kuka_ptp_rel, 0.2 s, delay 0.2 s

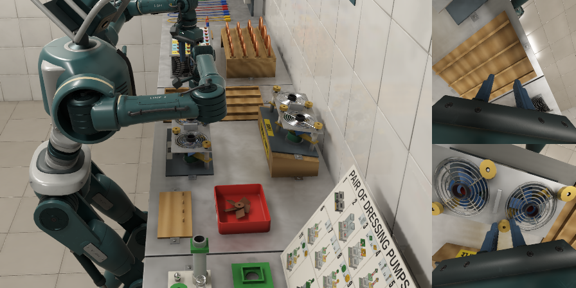R joints 95 10 -89 101 -85 92 -113, 373 35 105, 1 -1 -100, -42 91 -1, 25. L joints 121 79 -103 120 -76 103 -97, 347 352 176, 0 1 -100, -66 75 1, 42. Torso joints 354. Base. Camera 223 -1543 942, 10 86 -51, 99 -12 0

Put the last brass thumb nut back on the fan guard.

R: PTP_REL {A1 0.75, A2 -0.03, A3 -0.75, A4 0.28, A5 0.31, A6 -0.58, A7 25.94}
R: GRIP(0.4)
L: PTP_REL {A1 0.02, A2 0.03, A3 0.01, A4 0.07, A5 0.00, A6 0.00, A7 0.04}
